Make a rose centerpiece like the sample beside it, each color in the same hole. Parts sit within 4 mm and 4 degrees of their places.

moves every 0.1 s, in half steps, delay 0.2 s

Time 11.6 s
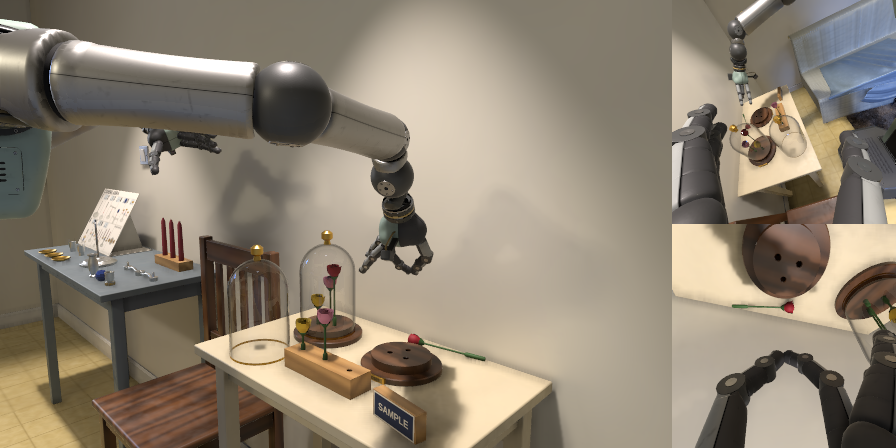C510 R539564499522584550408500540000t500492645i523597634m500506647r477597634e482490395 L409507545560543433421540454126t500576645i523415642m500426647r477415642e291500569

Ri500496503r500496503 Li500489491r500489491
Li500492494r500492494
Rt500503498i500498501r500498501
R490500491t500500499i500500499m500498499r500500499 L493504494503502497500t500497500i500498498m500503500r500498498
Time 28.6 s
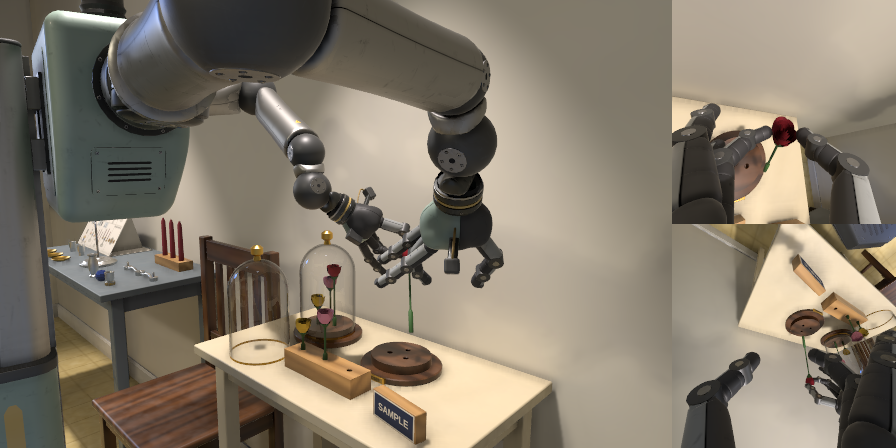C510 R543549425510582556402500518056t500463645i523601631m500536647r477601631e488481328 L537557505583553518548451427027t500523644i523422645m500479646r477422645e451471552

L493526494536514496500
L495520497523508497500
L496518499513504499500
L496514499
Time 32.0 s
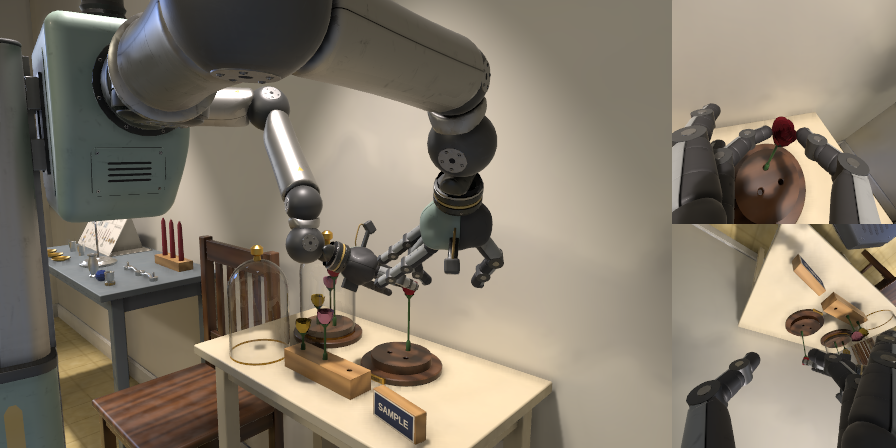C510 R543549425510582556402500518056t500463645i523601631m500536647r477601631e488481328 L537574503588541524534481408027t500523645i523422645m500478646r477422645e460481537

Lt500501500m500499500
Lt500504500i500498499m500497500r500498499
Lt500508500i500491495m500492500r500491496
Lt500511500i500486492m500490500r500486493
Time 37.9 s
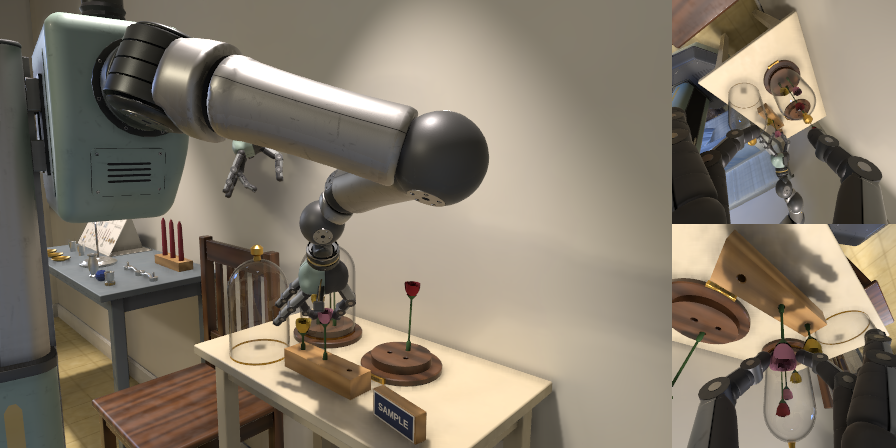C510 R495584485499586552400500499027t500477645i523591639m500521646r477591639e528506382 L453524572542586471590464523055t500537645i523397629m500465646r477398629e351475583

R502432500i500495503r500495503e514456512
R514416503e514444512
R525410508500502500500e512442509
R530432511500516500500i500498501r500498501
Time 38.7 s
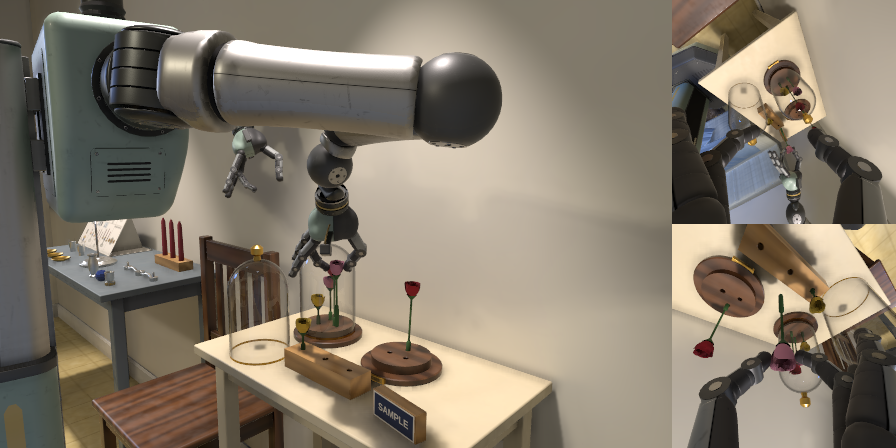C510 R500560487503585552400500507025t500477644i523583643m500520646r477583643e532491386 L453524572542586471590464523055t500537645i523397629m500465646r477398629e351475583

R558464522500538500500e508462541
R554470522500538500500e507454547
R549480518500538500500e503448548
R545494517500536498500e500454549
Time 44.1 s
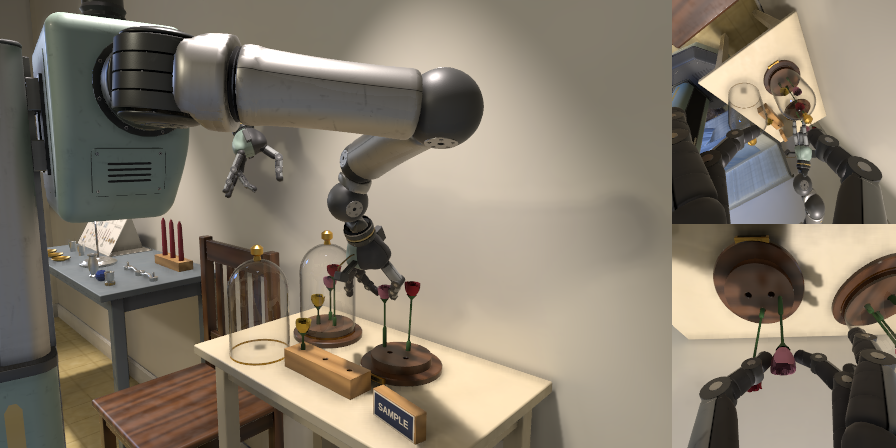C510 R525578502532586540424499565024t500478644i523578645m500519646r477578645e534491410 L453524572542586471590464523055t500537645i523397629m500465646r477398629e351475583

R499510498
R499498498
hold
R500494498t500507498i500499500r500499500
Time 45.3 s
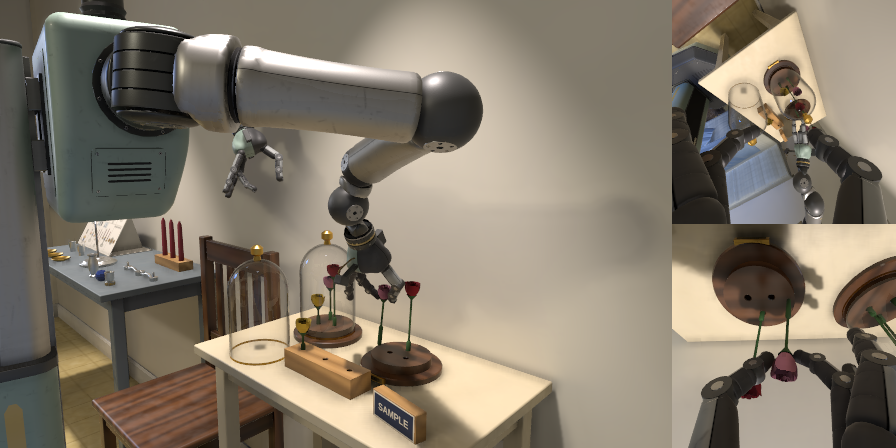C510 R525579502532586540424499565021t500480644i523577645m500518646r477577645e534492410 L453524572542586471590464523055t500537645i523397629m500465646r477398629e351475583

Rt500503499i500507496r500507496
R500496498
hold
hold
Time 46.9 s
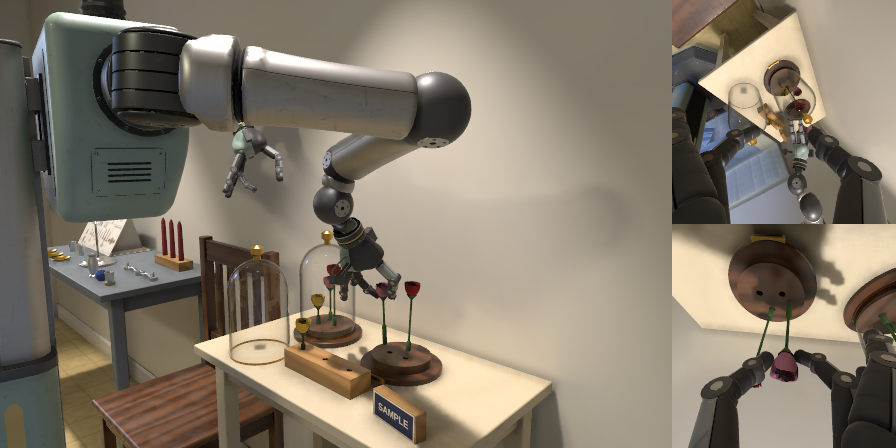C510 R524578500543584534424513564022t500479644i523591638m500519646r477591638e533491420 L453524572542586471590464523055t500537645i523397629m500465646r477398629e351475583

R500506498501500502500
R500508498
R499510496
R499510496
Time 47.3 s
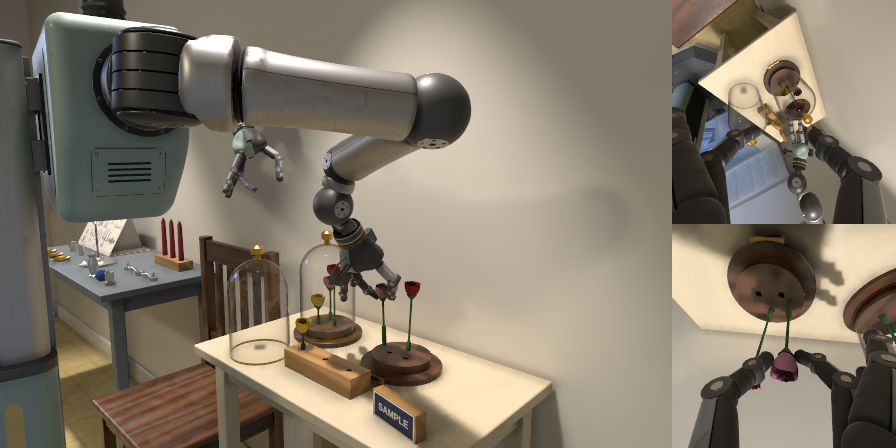C510 R524579501542584534424512564022t500479644i523591638m500519646r477591638e533492419 L453524572542586471590464523055t500537645i523397629m500465646r477398629e351475583

R499510498
R499510498
R499510498
R499510498t500502500m500497499
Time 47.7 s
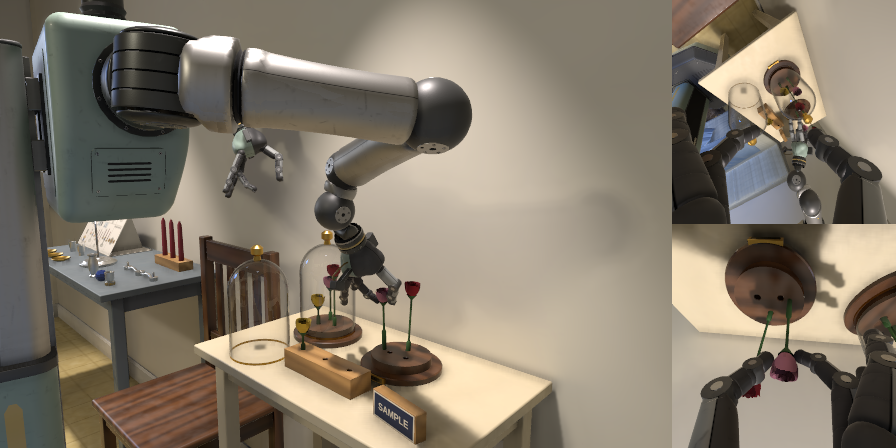C510 R524581501542584534424512564022t500479644i523591638m500519646r477591638e533493419 L453524572542586471590464523055t500537645i523397629m500465646r477398629e351475583

R499510498m500497499
R499510498
R499508498
R499504498t500502500i500499500m500498500r500499500
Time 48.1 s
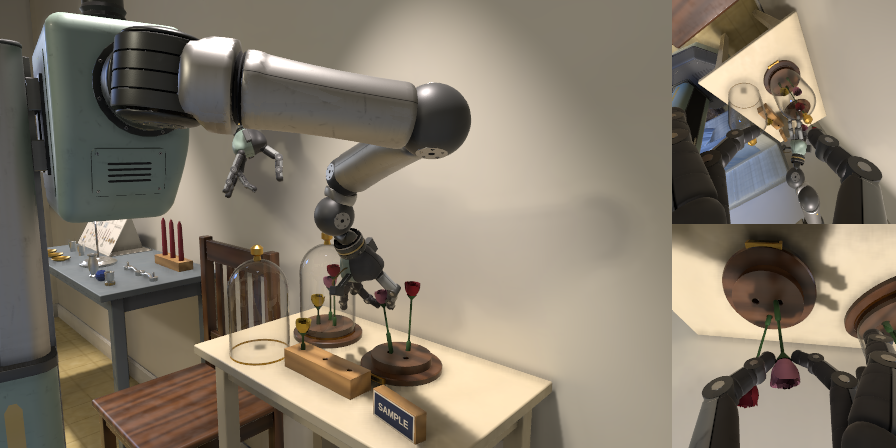C510 R524584501542584534424512564017t500481644i523591638m500516645r477591638e533495419 L453524572542586471590464523055t500537645i523397629m500465646r477398629e351475583

Rt500499501i500512491m500502502r500512491
Rt500502501m500499502
Rt500503501m500498501
Rm500496500
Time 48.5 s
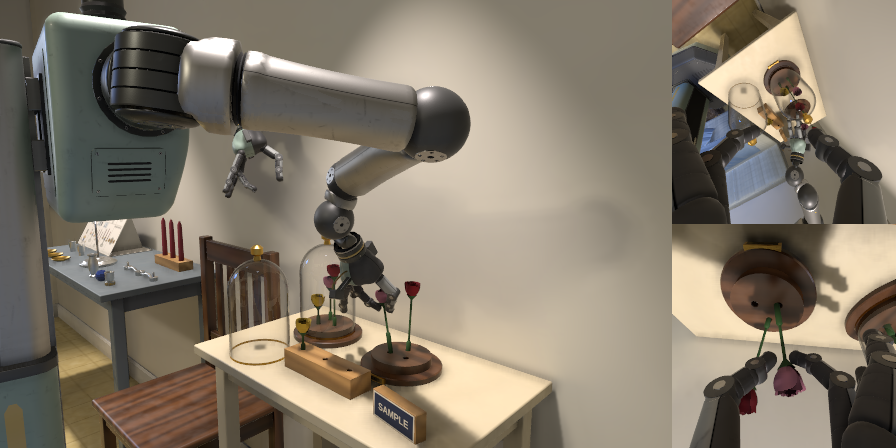C510 R524585501542584534424512564013t500483644i523592637m500514645r477592637e533496419 L453524572542586471590464523055t500537645i523397629m500465646r477398629e351475583

Rt500504500m500495500
Rt500505500m500495500
Rt500505500m500495500
Rt500505500m500495500
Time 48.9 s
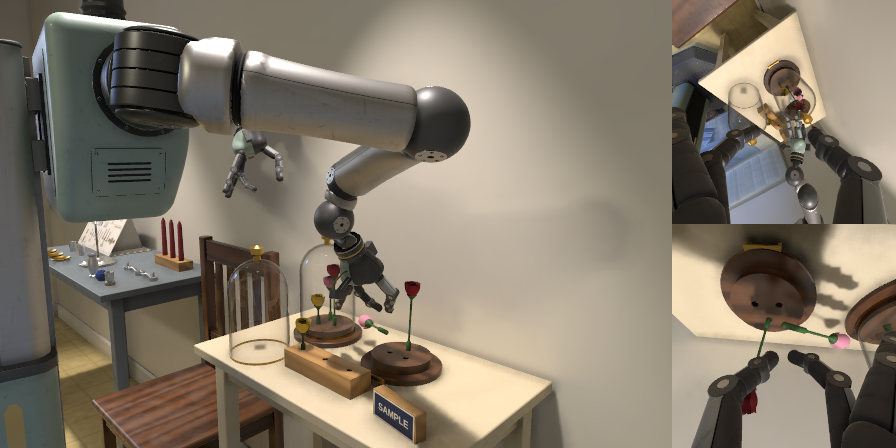C510 R524585501542584534424512564010t500485645i523602630m500512646r477602630e533496419 L453524572542586471590464523055t500537645i523397629m500465646r477398629e351475583

Rt500505500m500496500
Rt500505500m500497500
Rt500502499m500496498
Rt500505498i500498501m500491496r500498501
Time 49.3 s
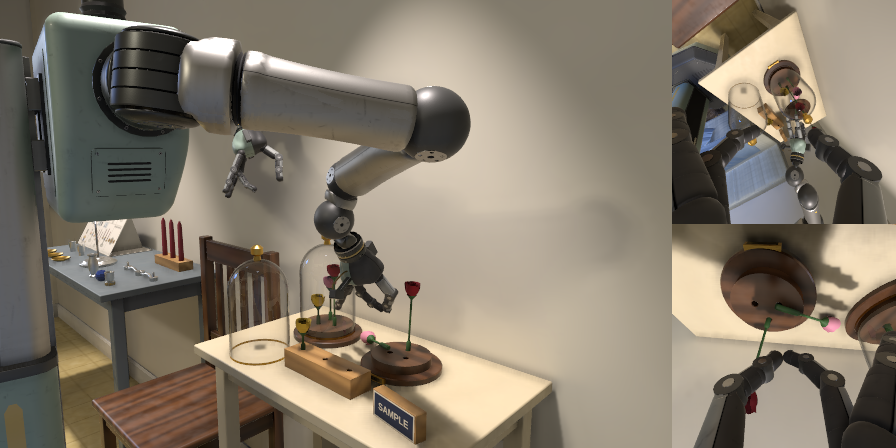C510 R524585501542584534424512564000t500490645i523602630m500506647r477602630e533496419 L453524572542586471590464523055t500537645i523397629m500465646r477398629e351475583

Rt500503498i500496503m500493497r500496503
R498492500503506503500t500502499i500497502m500495498r500497502
R498482501509516506500t500496500i500501500m500503500r500501500
R495470505518526513500t500490500i500503498m500511500r500503498
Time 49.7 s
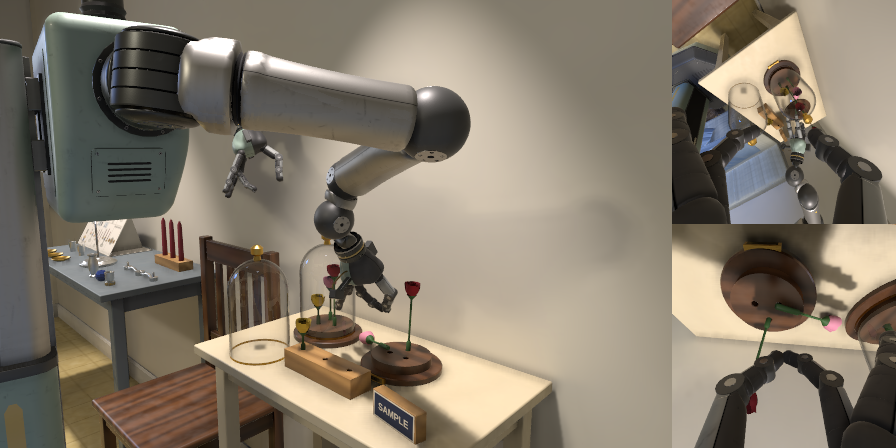C510 R524585501542584534424512564000t500491645i523600631m500505647r477600631e533496419 L453524572542586471590464523055t500537645i523397629m500465646r477398629e351475583

R492460508524538520500t500489500i500503497m500514500r500503497
R491456512529548526500
R490458514530554528500t500494500e500498502
R490470514532556530500e500500500
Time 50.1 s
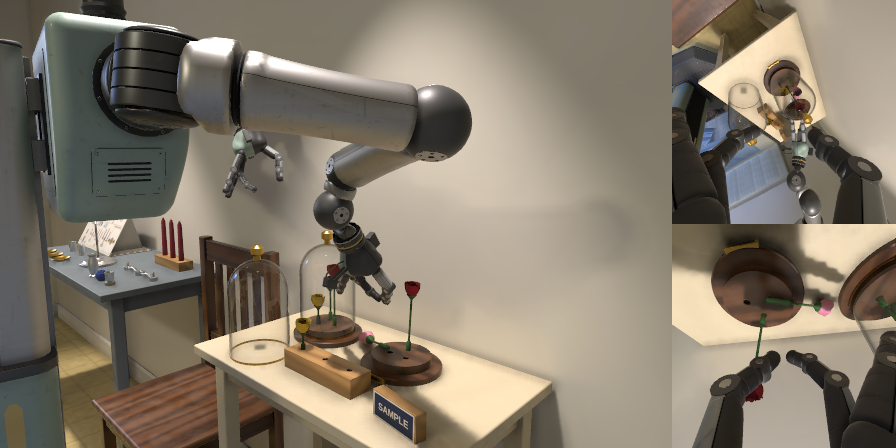C510 R523580502541584536438497578010t500485645i523602629m500513646r477602629e533495418 L453524572542586471590464523055t500537645i523397629m500465646r477398629e351475583

R491480512534558531500i500502498m500501500r500502498
R491494510534558531500
R491504510533558533500i500502498r500502498
R491518510533558535500i500505496r500505496
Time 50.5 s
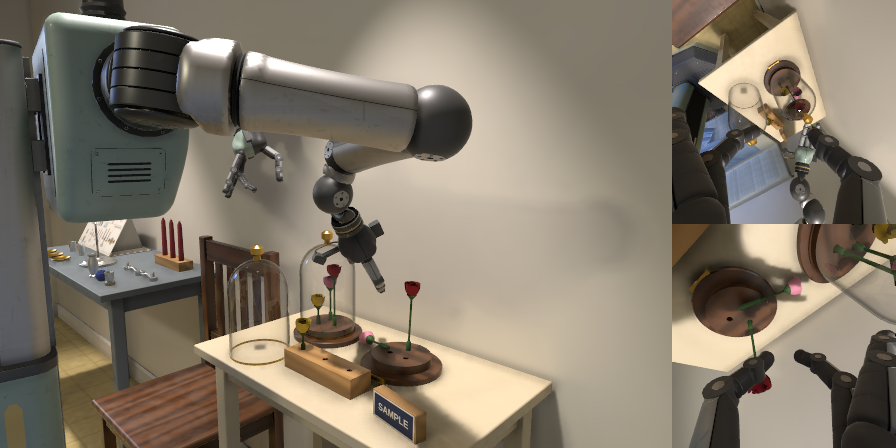C510 R521573506538584540478466592022t500479645i523598633m500519647r477598633e533496417 L453524572542586471590464523055t500537645i523397629m500465646r477398629e351475583

R491528510531556534500
R492540508531556534500e488548481
R492552508531556534500e488550474
R494558507529552534500i500502498r500502498e484554471
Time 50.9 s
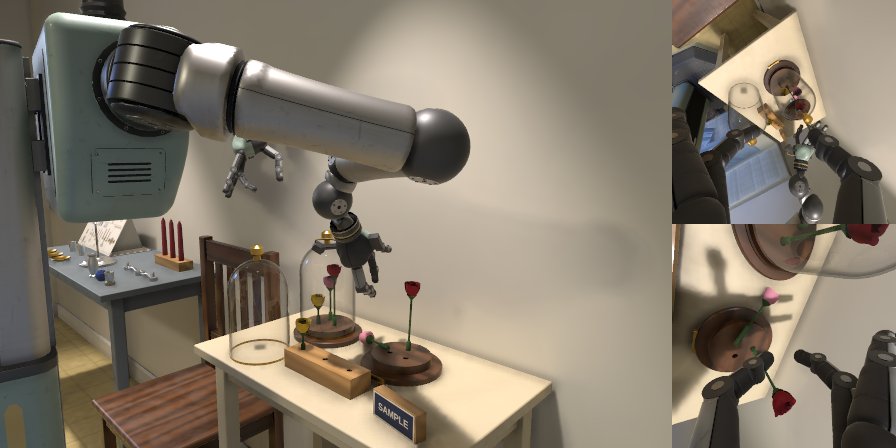C510 R520576509535583544528446579023t500479645i523599632m500519647r477599632e532504414 L453524572542586471590464523055t500537645i523397629m500465646r477398629e351475583

R495558503524544528500e484550473
R496550501519534523500
R496538501515524516500i500502498r500502498
R496522499508514510500i500503497r500503497
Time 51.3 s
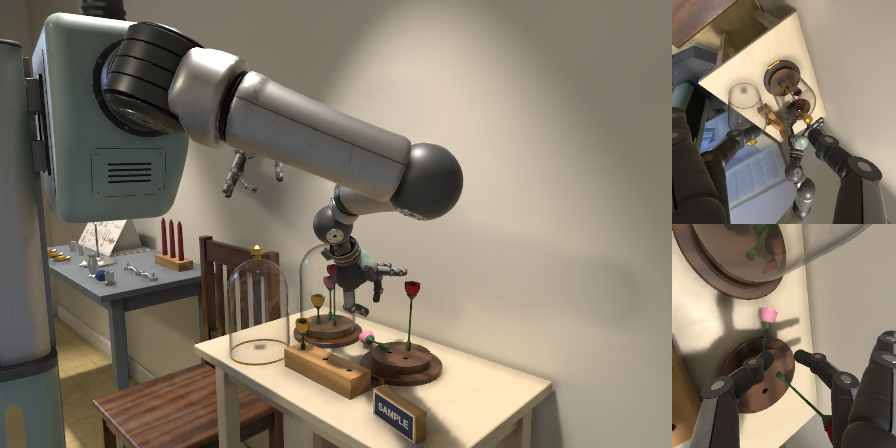C510 R518589511533582547567445549023t500479645i523601631m500519647r477601631e528516409 L453524572542586471590464523055t500537645i523397629m500465646r477398629e351475583

R499508498503506505500
hold
hold
R499498498
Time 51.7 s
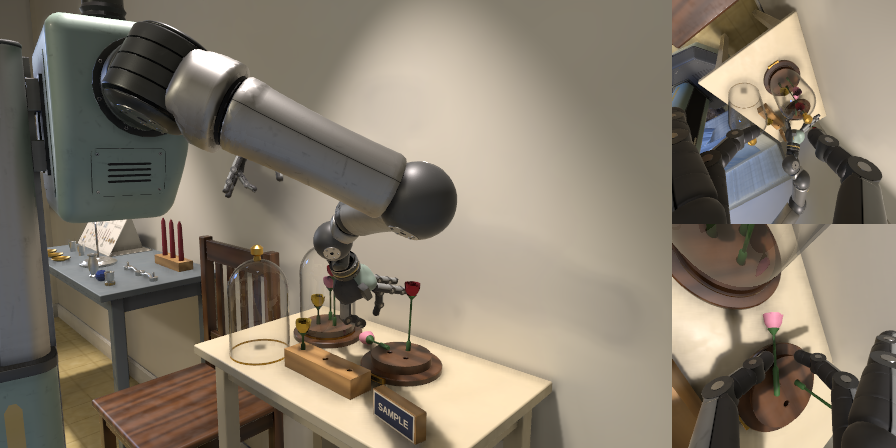C510 R518595512532581549578448536023t500479645i523601631m500519647r477601631e526520407 L453524572542586471590464523055t500537645i523397629m500465646r477398629e351475583

hold
hold
R499498498
hold
R499498498
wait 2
R504518501
R507538506
R506544508
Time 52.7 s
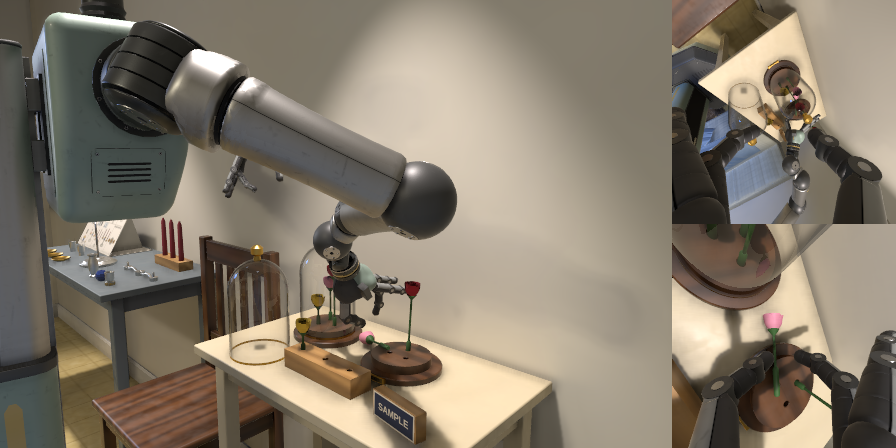C510 R518594512532581549577448536023t500479645i523601631m500519647r477601631e526520407 L453524572542586471590464523055t500537645i523397629m500465646r477398629e351475583

R508542510e495510513
R506534508
R505526505
R503524503
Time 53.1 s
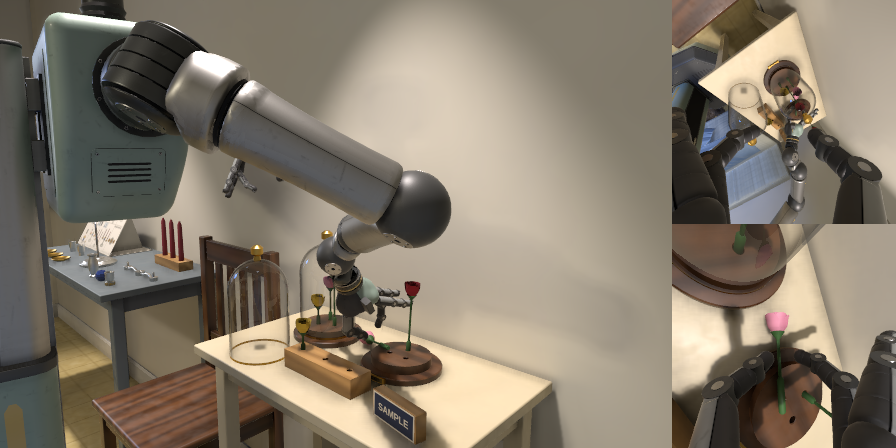C510 R520604514532581549578448536023t500479645i523601631m500519647r477601631e525523408 L453524572542586471590464523055t500537645i523397629m500465646r477398629e351475583

R503520503
R502512500
hold
hold
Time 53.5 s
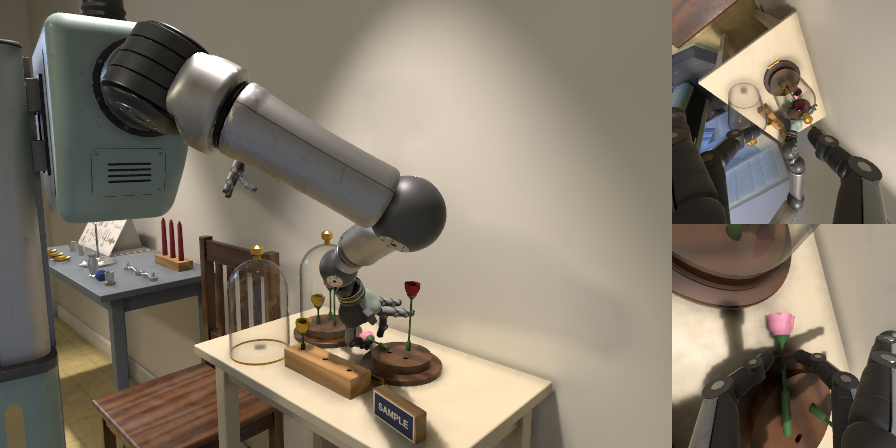C510 R521609515532581549577448536023t500479645i523601631m500519647r477601631e524525410 L453524572542586471590464523055t500537645i523397629m500465646r477398629e351475583

Rt500502500i500502498m500498500r500502498
Rt500505500m500495500
hold
Rt500505500m500495500
Rt500505500m500495500
Rt500505500m500495500
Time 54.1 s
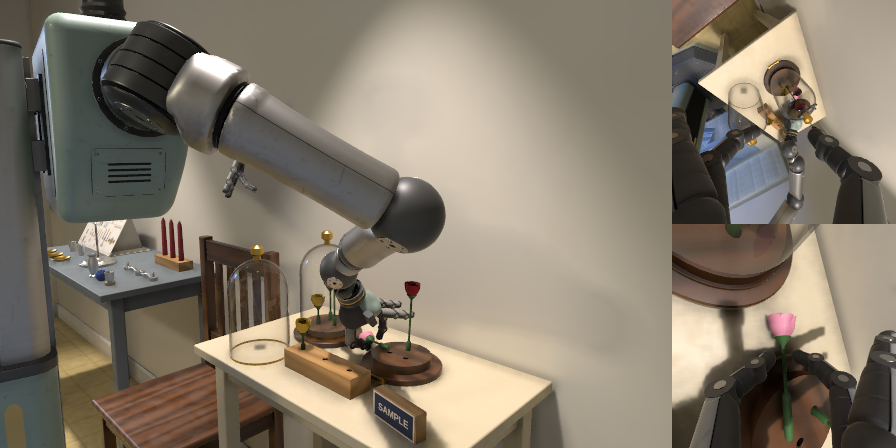C510 R521610515532581549577448536016t500482645i523600632m500516647r477600632e524525410 L453524572542586471590464523055t500537645i523397629m500465646r477398629e351475583

Rt500505500m500495500
Rt500505500m500495500
Rt500505500m500495500
Rt500505500m500494500
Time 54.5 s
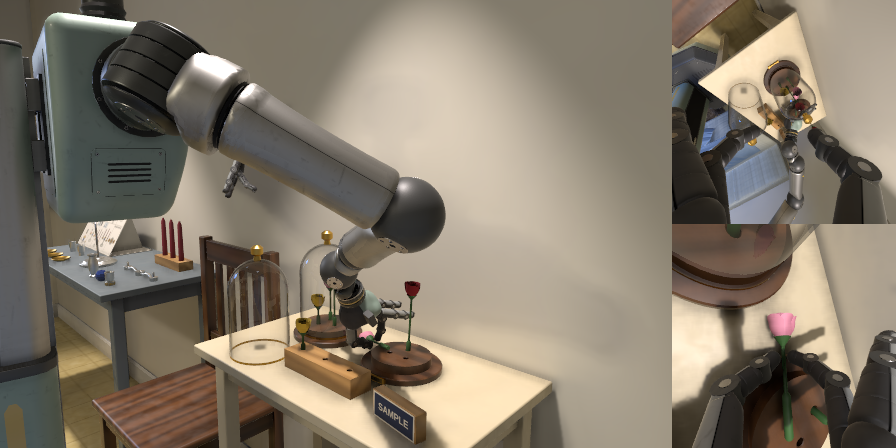C510 R521610515532581549577448536007t500486645i523600632m500511647r477600632e524525410 L453524572542586471590464523055t500537645i523397629m500465646r477398629e351475583

Rt500502499m500496498
Rt500504497i500500499m500491495r500500499
Rt500506496i500496503m500487493r500496503
Ri500494505m500489494r500494505
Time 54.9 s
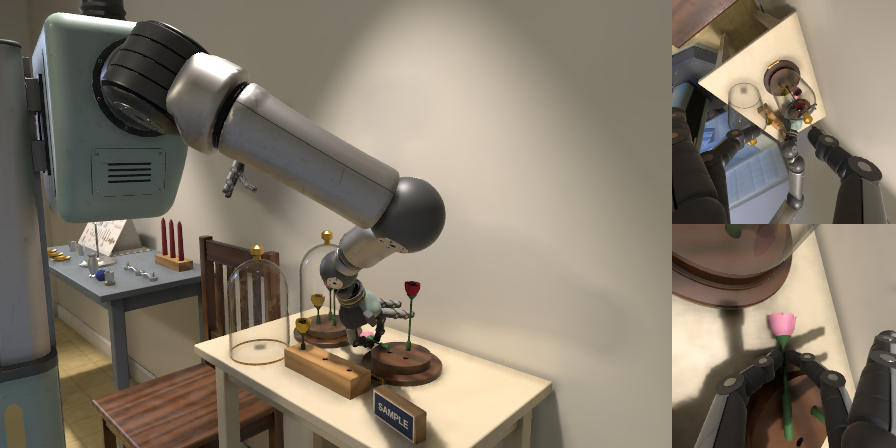C510 R521610515532581549577448536001t500490646i523600632m500509648r477600632e524525410 L453524572542586471590464523055t500537645i523397629m500465646r477398629e351475583

Rt500508497i500494504m500489495r500494504
Ri500496503r500496503
hold
Ri500495503r500495503
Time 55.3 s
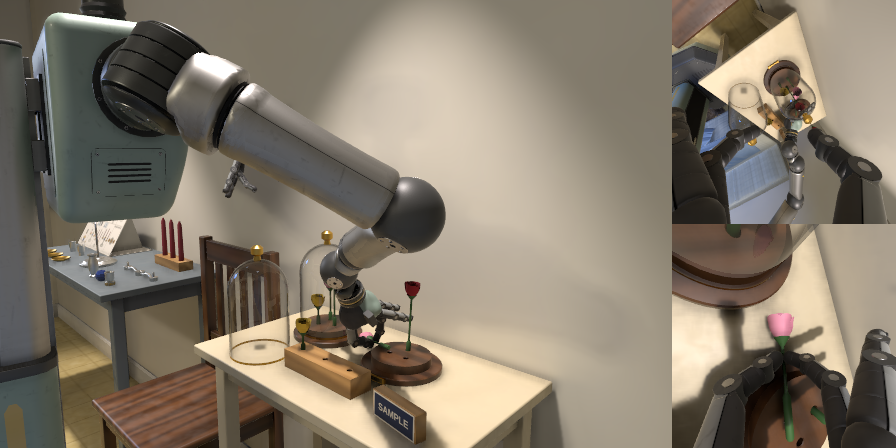C510 R521610515532581549577448536000t500490644i523593637m500507646r477593637e524525410 L453524572542586471590464523055t500537645i523397629m500465646r477398629e351475583

R499494498i500498501r500498501
R499486498
R500478498i500497501r500498501
R500472498i500496502r500496502
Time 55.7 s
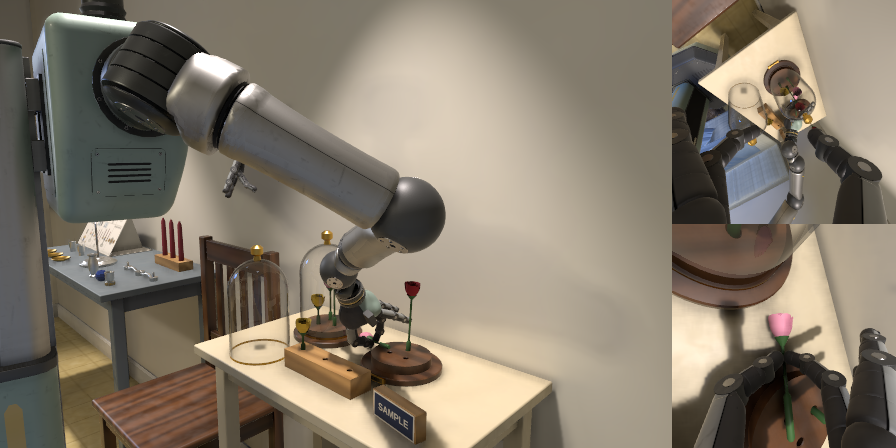C510 R521610515532581549577448536000t500491645i523588641m500507646r477588641e524525410 L453524572542586471590464523055t500537645i523397629m500465646r477398629e351475583

R500462498i500495503r500495503e508482502
R499452498i500494503r500496502e510480502
R498442500r500496502e510480502
R500440498e509480504
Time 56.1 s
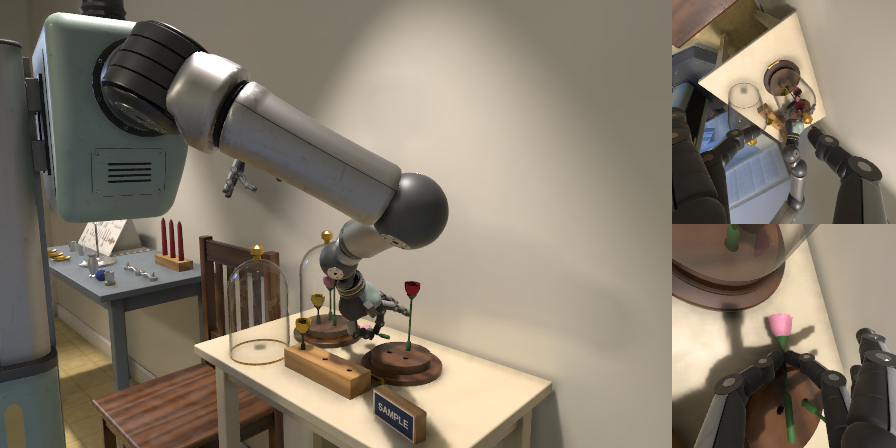C510 R521605515532581549577448536000t500491645i523585642m500507646r477586642e525523409 L453524572542586471590464523055t500537645i523397629m500465646r477398629e351475583

R502438499i500497501r500497501
R500450498
R499470498i500498501r500497501
R499490498
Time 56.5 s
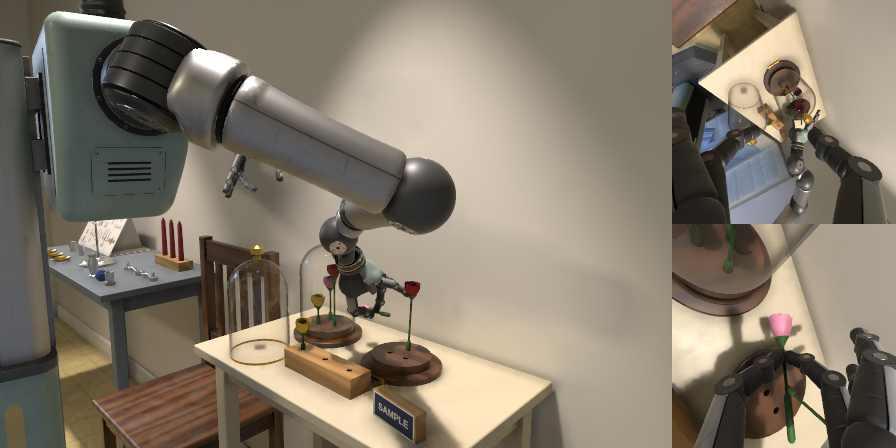C510 R521591515532581549577448536000t500491644i523580644m500507646r477581644e527519410 L453524572542586471590464523055t500537645i523397629m500465646r477398629e351475583

hold
hold
R500478492508500502500 L511486482498492501500
R497454485516502504500 L523472466495484505500
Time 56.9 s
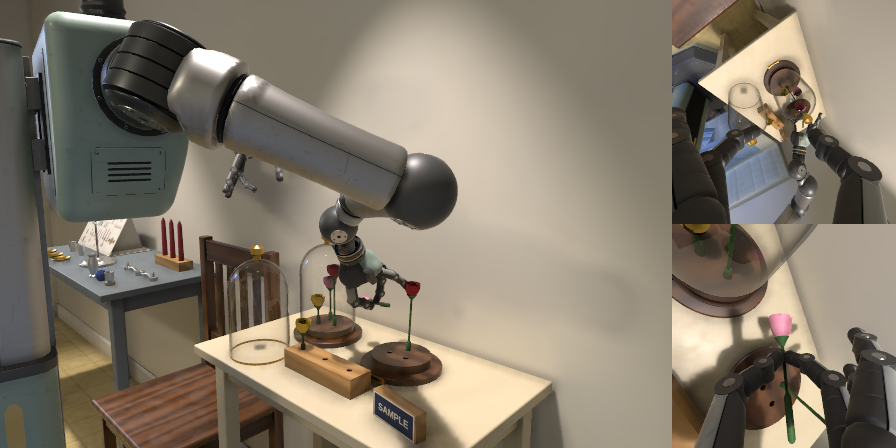C510 R521587515532581549578448536000t500491644i523578645m500507646r477579645e527518410 L453524572542586471590464523055t500537645i523397629m500465646r477398629e351475583

R497428479525504508500e509478438 L535458449492474506500
R496410472532504512500e505472419 L545448435488466507500
R497396468539504516500e499470395 L553442426485460509500
R496390466545504519500 L559440420483454510500
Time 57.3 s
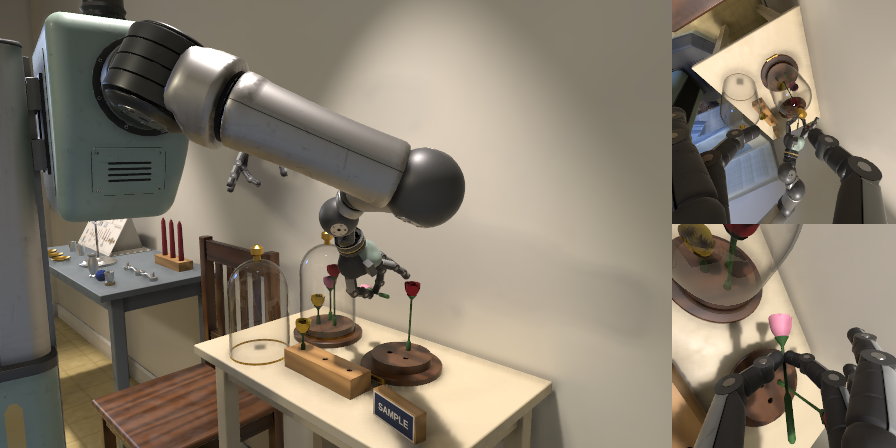C510 R520578513530577557580447529000t500491644i523578645m500507646r477578645e528515401 L458519566542586473588468535055t500537645i523397629m500465646r477398629e356472584

R496386464553504525500 L565444413481448512500e584442502
R497392462558502531500 L565450411479444511500e586436494
R497402460563500536500 L565456409477440511500e595442488
R497424462565496538500 L565468409475438510500e599452483
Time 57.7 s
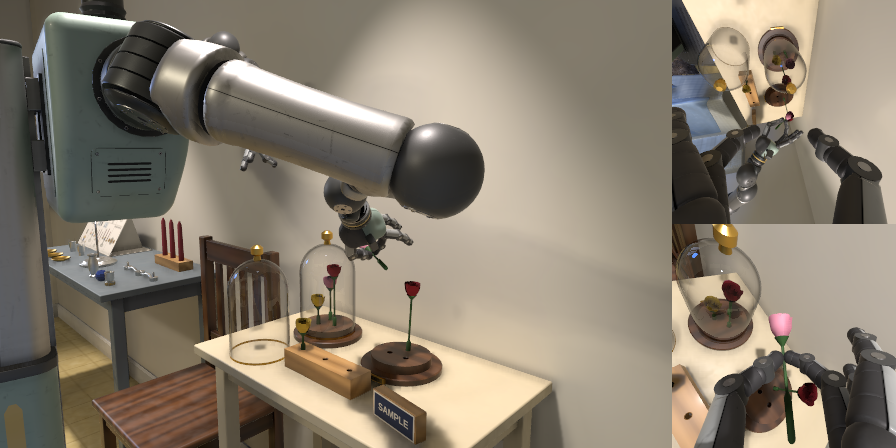C510 R519555507523558578588453510000t500491644i523578645m500507646r477578645e526509377 L471507549544587476573481566055t500537645i523397629m500465646r477398629e371463586

R498450467564492540500 L567480411473434510500e597444472
R499474471562488540500 L565492413473432510500e597448464
R500500475555484536500 L559508418473432510500e599466465
R499518479546484532500 L556522421471432507500e599486465
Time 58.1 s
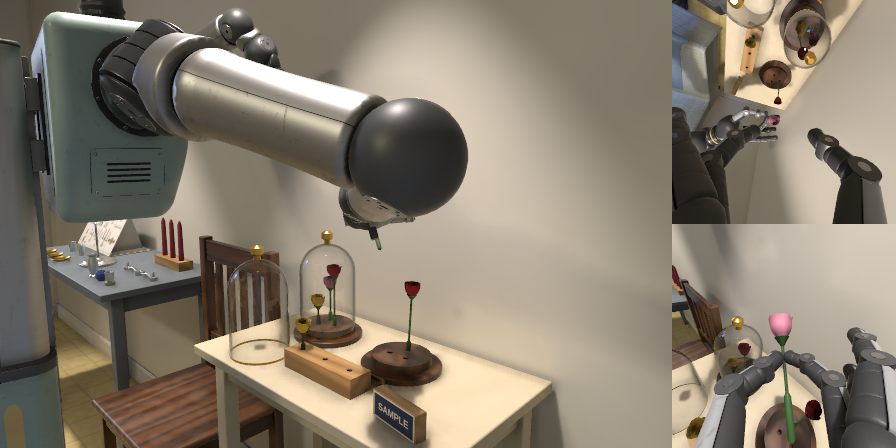C510 R518537500509521597597478496000t500491644i523578645m500507646r477578645e515506355 L485500529546587482536501593055t500537645i523397629m500465646r477398629e391450582

R497520485534488523500 L552534428472434505500e593498465
R494516490523492516500 L547546433472434505500e590506462
R497508497513496507500 L536550445474442504500
L527550455479452501500
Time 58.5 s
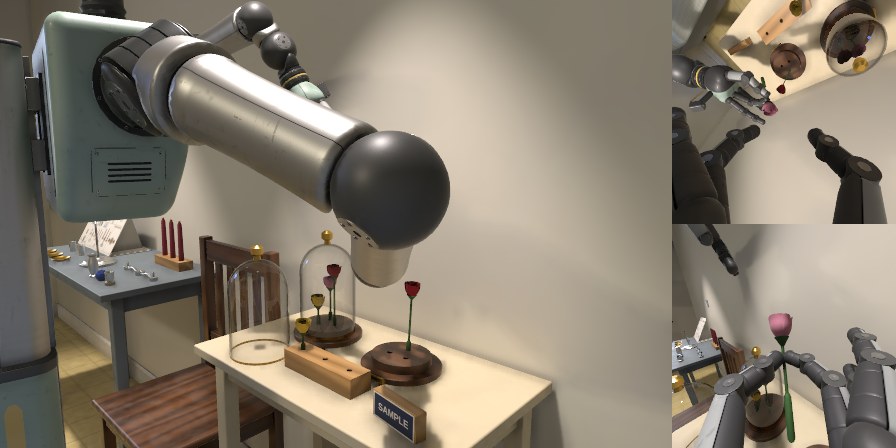C510 R518538495497488599600501503000t500491644i523578645m500507646r477578645e512513355 L499504512547587488485522597055t500537645i523397629m500465646r477398629e413445573

R496498501500500500500 L517540471484464500500
L511528482487476501500
L502512490494488501500
hold
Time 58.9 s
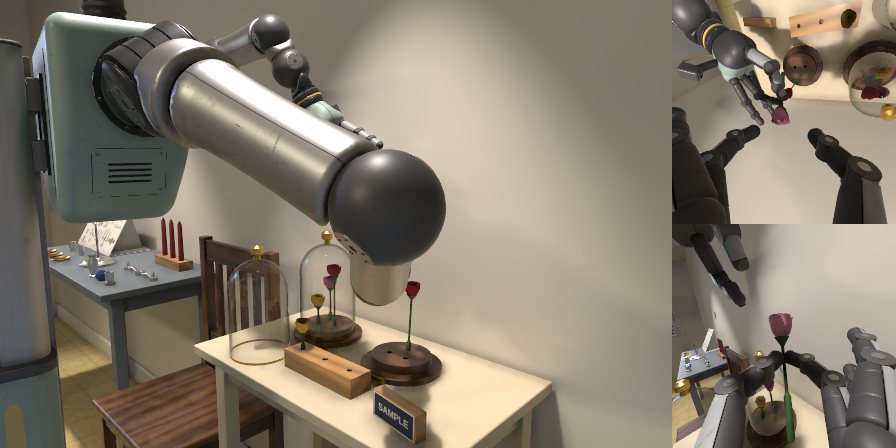C510 R518539494495482598600504505000t500491644i523578645m500507646r477578645e511516356 L506514502548587491453534582055t500537645i523397629m500465646r477398629e428448566

hold
L498498501
hold
hold
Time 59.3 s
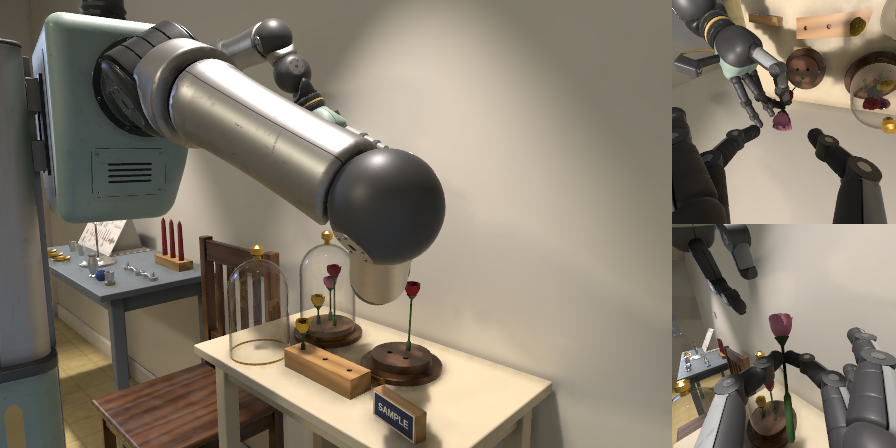C510 R518539494496483598600504505000t500491644i523578645m500507646r477578645e511516356 L507517501548587492447537576055t500537645i523397629m500465646r477398629e430449565

R497498503 L496498501
L493498502
R497498503
hold
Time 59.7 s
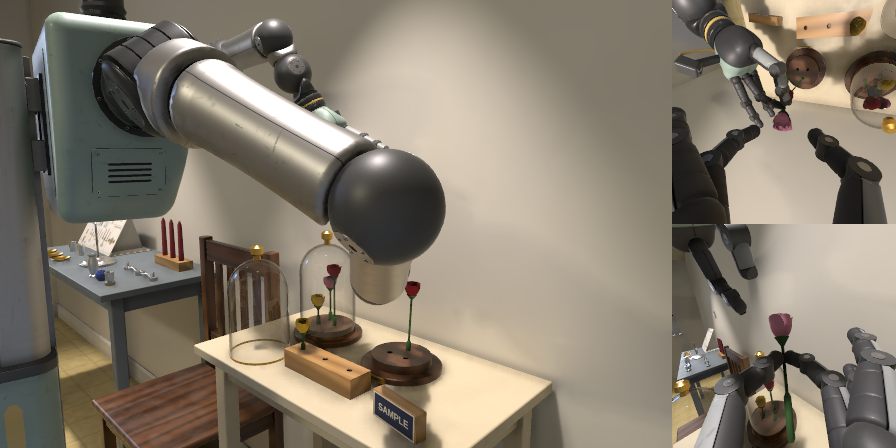C510 R518539494496483598600504505000t500491644i523578645m500507646r477578645e512516356 L507517501548587492447537576055t500537645i523397629m500465646r477398629e429449565

hold
hold
L512510503t500497500m500503500
L527522507t500495500m500505500
L534530506
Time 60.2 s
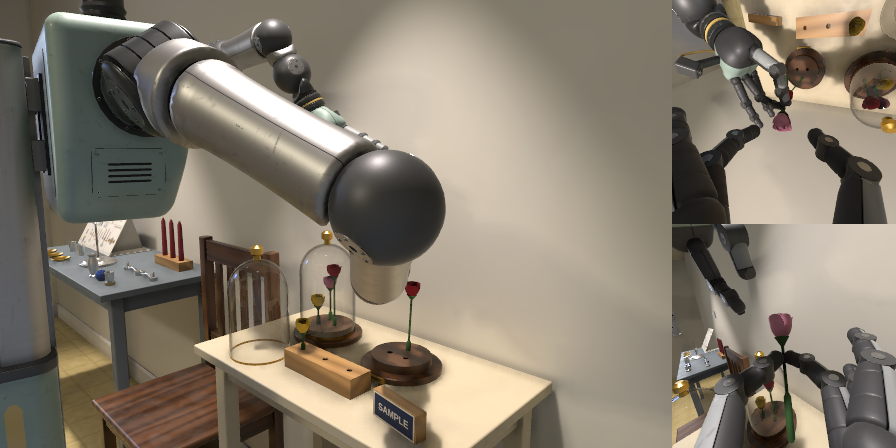C510 R518539495496483598600504505000t500491644i523578645m500507646r477578645e512516356 L507517501548587492447537576055t500537645i523397629m500465646r477398629e429449566

L534534504t500495500m500505500
L525532500t500495500m500505500
L514528495t500495500
L505514497t500495500m500505500
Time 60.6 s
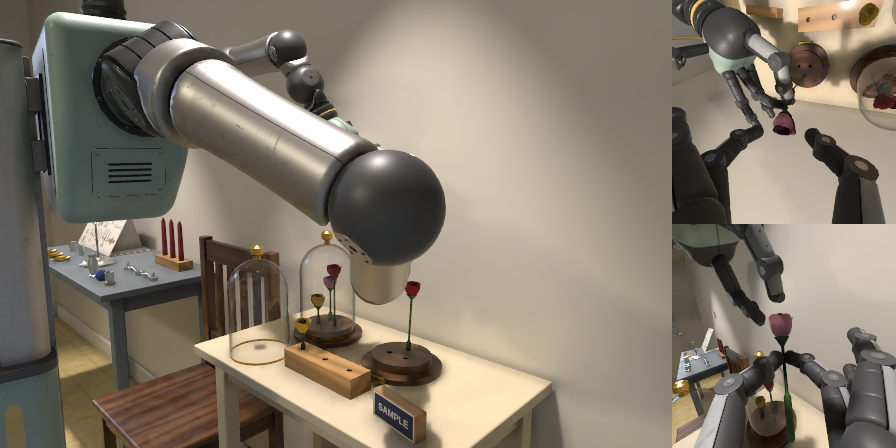C510 R518539495496483598600504505000t500491644i523578645m500507646r477578645e512516356 L514523502548587492447537576046t500533645i523397629m500469646r477398629e433454564

Lt500495500m500504500
Lt500495500m500504500
Lt500495500m500504500
Lt500495500m500504500
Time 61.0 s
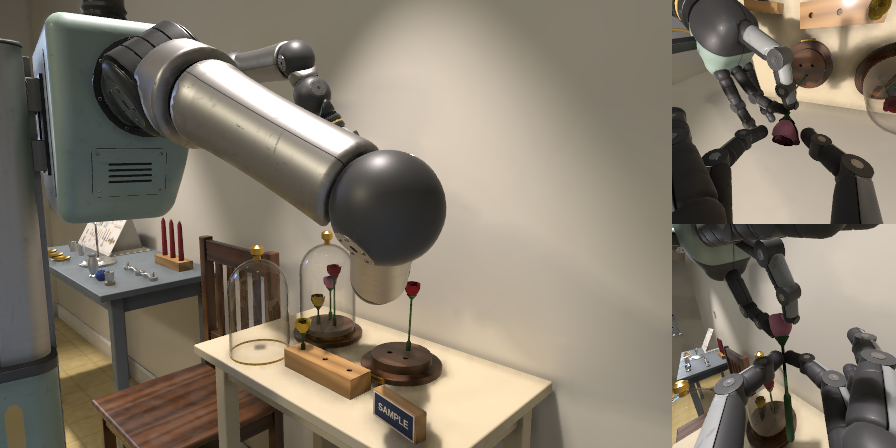C510 R518539495496483598600504505000t500491644i523578645m500507646r477578645e512516356 L517527501548587492447537576036t500528645i523397629m500474646r477398629e436456563

Lt500499500m500501500
Lt500497499i500502501m500505499
Lt500494498i500506505m500511497r500504503
Lt500493497i500506505m500512496r500506505
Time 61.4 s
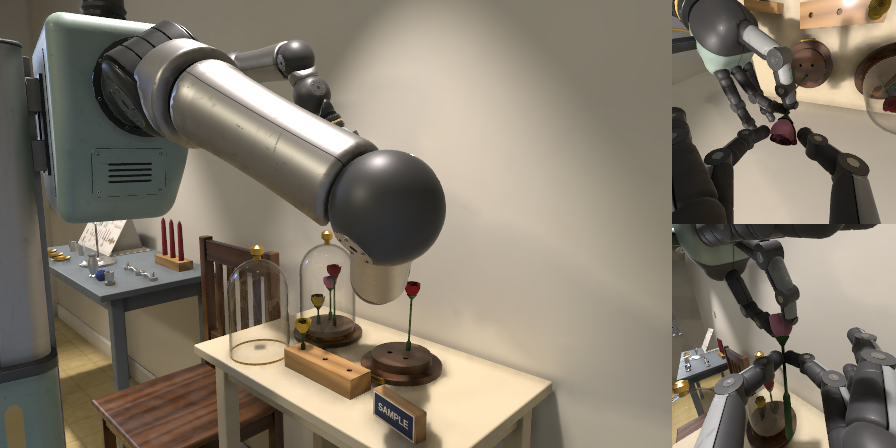C510 R518539495496483598600504505000t500491644i523578645m500507646r477578645e512516356 L517527502549587492447537576031t500525645i523398629m500476647r477398629e436456563

Lt500492498i500506505m500512497r500506505
Rt500506498m500492497 Lt500492498i500506505r500506505
Rt500502499m500497499 Li500507505m500510497r500506505
Rt500499500m500501500 Li500507504r500507505
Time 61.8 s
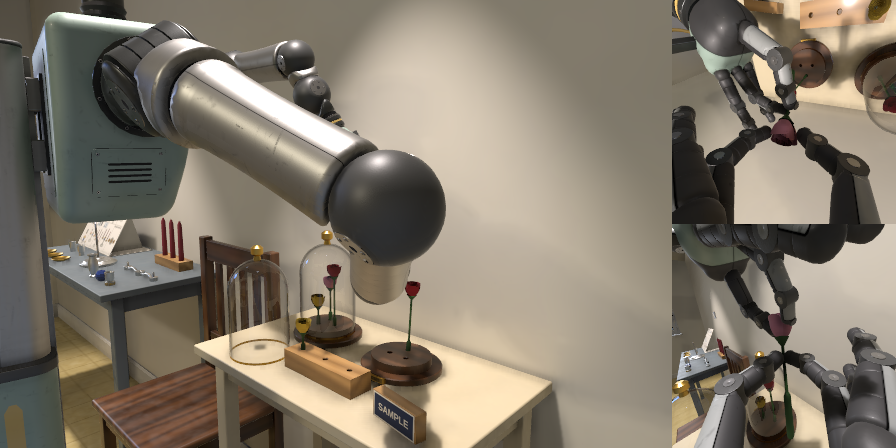C510 R518539495496483598600504505000t500491645i523578645m500507646r477578645e512516356 L517527502549587492447537576027t500524644i523403634m500479646r477402633e436456563

Li500507504r500507505
Rt500499500 Li500507504r500504503
Rt500499500m500501500 Li500507504r500504502
Rt500497500m500503500 Li500507504r500501501
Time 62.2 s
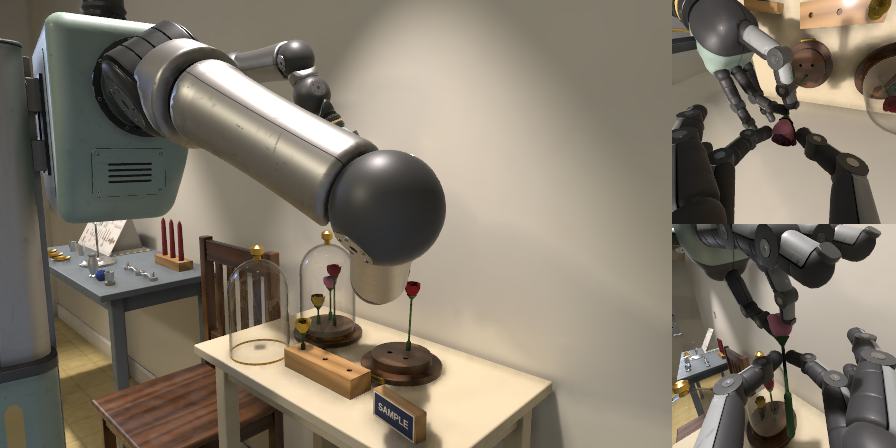C510 R518539495496483598600504505002t500489645i523578645m500509647r477578645e512516356 L517527502549587492447537576026t500523645i523412640m500479646r477410640e436456563

Rt500492500i500508496m500508500r500508496 Li500507504
Rt500489500i500514492m500510500r500514492 Lr500502501
Rt500488500i500516491m500512500r500514492 Lr500501500
Rt500487500i500515490m500512500r500513491
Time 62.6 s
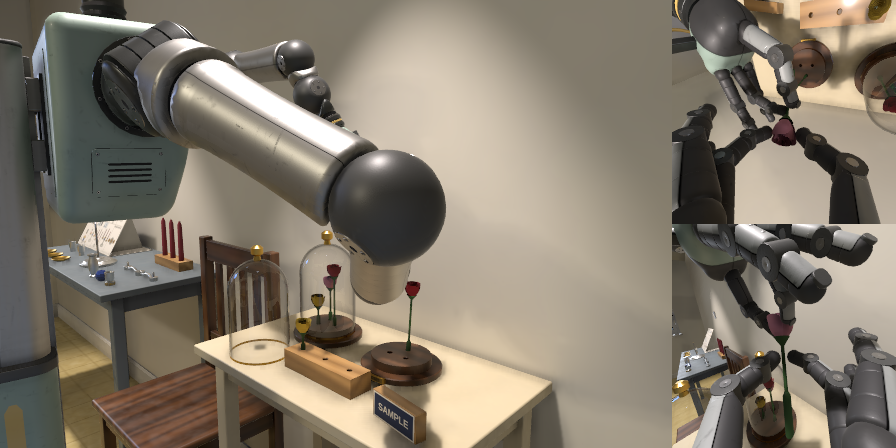C510 R518539495496483598600504505010t500485645i523581644m500513647r477582643e512516356 L517527502549587492447537576026t500523645i523420644m500479646r477412641e436456563

Rt500487500i500512491m500512500r500511492 Lr500502501
Rt500487500i500509493m500512500r500509493 Lr500504502
Rt500489500m500511500
Rr500504497
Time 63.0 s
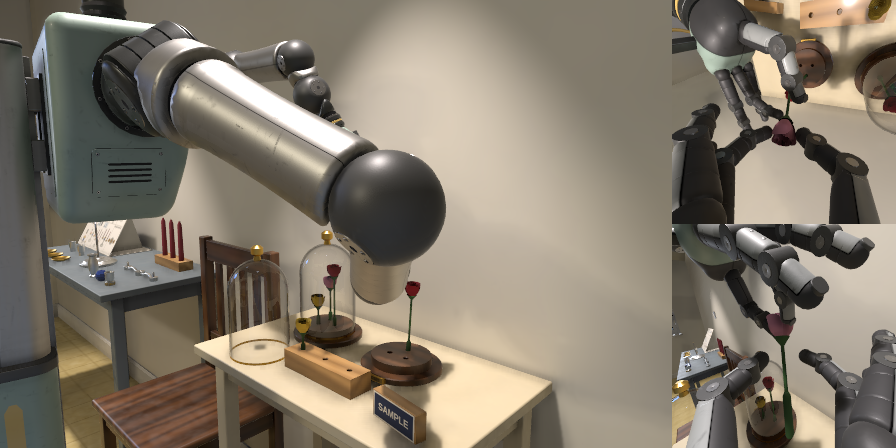C510 R518539495496483598600504505034t500473645i523597634m500525647r477596634e512516356 L517527502549587492447537576025t500523645i523422645m500479646r477414641e436456563

Ri500501499 Lr500503502
hold
hold
Lr500501500
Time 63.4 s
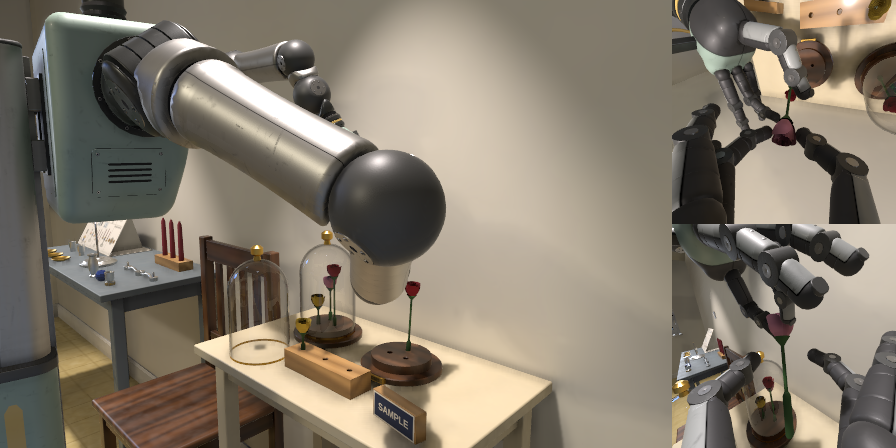C510 R518539495496483598600504505054t500463645i523602630m500535647r477603629e512516356 L517527502549587492447537576025t500523645i523422645m500479646r477418644e436456563

Lr500499499
hold
Lr500501500
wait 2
R497500497 Lr500502501
R496502481
R499504461
R502508435 L496498499
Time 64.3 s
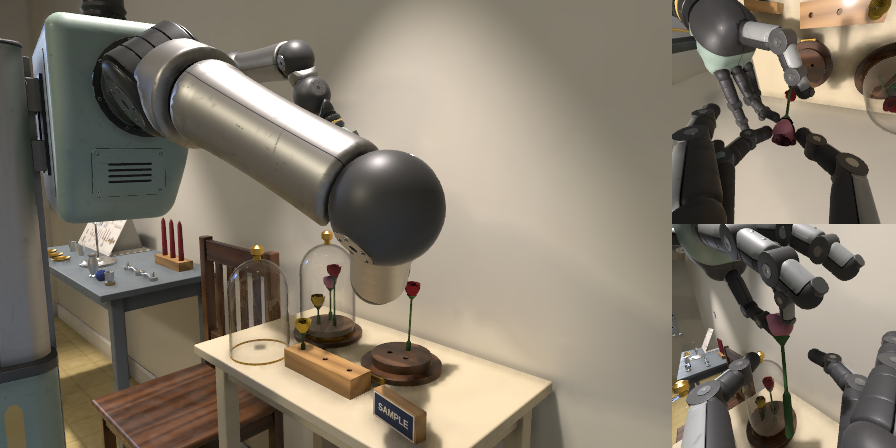C510 R518539495496483598600504505055t500463645i523603629m500536647r477603629e512516356 L517527502549587492447537576025t500523645i523422645m500479646r477421645e436456563

R503512418500500498500
R511508422496498481500
R515502438493494461500
R520496451489492446500
